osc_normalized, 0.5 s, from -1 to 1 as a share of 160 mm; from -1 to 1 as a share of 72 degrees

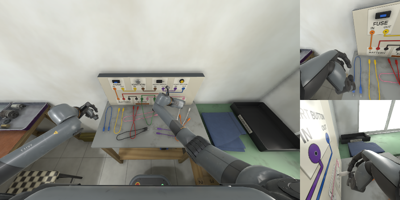R 643 -234 80, 58 -29 -76, -42 -91 3, 0, tips 15 37 108, 24 52 109, 6 45 64, -14 43 57. L 472 331 169, 12 -36 -92, -82 -56 11, 11, tips 17 -27 107, 26 -65 109, 6 -44 75, -13 -40 67. Base. Head 0 49. Camera 128 0 698, 66 0 -75, 0 -100 0

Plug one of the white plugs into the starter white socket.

[-0.044, -0.002, -0.009, 0.000, 0.000, 0.000, 1.00, 0.000, 0.000, 0.000, 0.000, 0.000, 0.000, 0.000, 0.000, 0.000, 0.000, 0.000, 0.000, 0.000, 0.000, 0.000, 0.000, 0.000, 0.000, 0.77, 0.000, 0.000, 0.000, 0.000, 0.000, 0.000, 0.000, 0.000, 0.000, 0.000, 0.000, 0.000, 0.000, 0.000, 0.000, 0.000, 0.000]
